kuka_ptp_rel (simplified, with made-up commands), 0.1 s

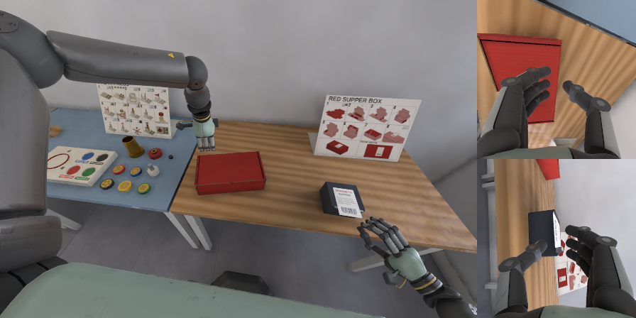R joints 38 91 -121 111 67 27 69, 373 -386 83, 84 54 -9, 11 0 99, 31, tips 0 -25 145, 23 23 146, 0 23 146, -23 23 147. L joints 119 29 -126 94 -66 15 -14, 606 207 172, 14 4 -99, 96 24 15, 20, tips 0 19 145, 23 -18 147, 0 -18 147, -23 -18 147. Torso joints 687. Base. Camera 131 9 632, 66 9 -75, 14 -99 0

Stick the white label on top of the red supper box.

R: PTP_REL {A1 0.20, A2 -0.16, A3 0.31, A4 0.15, A5 -0.52, A6 -0.35, A7 -0.19}
R: GRIP(29.6)
L: GRIP(20.1)
